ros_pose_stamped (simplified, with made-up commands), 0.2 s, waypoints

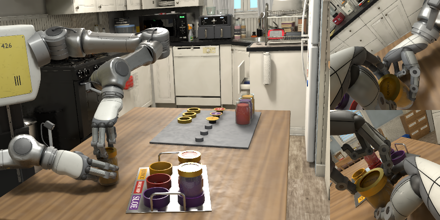R 615 168 44, -12 88 -47, 99 13 0, 52, tips 13 17 134, 26 86 135, 7 86 135, -11 45 62. L 617 170 99, 0 1 -100, -74 67 1, 53, tips 12 -13 134, 26 -82 136, 6 -82 135, -11 -44 67. Base. Camera 1614 -246 484, -82 51 -25, 54 84 -6
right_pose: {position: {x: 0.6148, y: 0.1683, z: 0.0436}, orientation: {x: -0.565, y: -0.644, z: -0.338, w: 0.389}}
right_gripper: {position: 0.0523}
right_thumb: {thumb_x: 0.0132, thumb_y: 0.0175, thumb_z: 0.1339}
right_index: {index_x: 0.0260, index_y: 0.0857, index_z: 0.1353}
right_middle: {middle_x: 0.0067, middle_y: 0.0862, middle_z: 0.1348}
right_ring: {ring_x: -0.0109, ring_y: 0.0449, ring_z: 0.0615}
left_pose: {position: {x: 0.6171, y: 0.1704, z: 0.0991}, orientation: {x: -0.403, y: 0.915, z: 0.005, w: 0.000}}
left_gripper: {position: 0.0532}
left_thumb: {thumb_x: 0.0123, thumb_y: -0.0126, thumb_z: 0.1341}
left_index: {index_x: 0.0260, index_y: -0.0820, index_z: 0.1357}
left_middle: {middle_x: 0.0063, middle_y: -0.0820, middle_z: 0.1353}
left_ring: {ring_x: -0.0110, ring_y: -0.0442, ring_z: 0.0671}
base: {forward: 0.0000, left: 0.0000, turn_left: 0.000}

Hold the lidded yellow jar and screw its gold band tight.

right_pose: {position: {x: 0.6147, y: 0.1678, z: 0.0442}, orientation: {x: -0.564, y: -0.645, z: -0.338, w: 0.389}}
right_gripper: {position: 0.0375}
right_thumb: {thumb_x: 0.0172, thumb_y: 0.0598, thumb_z: 0.1208}
right_index: {index_x: 0.0239, index_y: 0.0613, index_z: 0.1304}
right_middle: {middle_x: 0.0060, middle_y: 0.0650, middle_z: 0.1290}
right_ring: {ring_x: -0.0109, ring_y: 0.0457, ring_z: 0.0605}
left_pose: {position: {x: 0.6182, y: 0.1702, z: 0.1003}, orientation: {x: -0.224, y: 0.975, z: 0.001, w: -0.002}}
left_gripper: {position: 0.0382}
left_thumb: {thumb_x: 0.0138, thumb_y: -0.0356, thumb_z: 0.1306}
left_index: {index_x: 0.0250, index_y: -0.0711, index_z: 0.1337}
left_middle: {middle_x: 0.0063, middle_y: -0.0711, middle_z: 0.1324}
left_ring: {ring_x: -0.0110, ring_y: -0.0446, ring_z: 0.0641}
base: {forward: 0.0000, left: 0.0000, turn_left: 0.001}
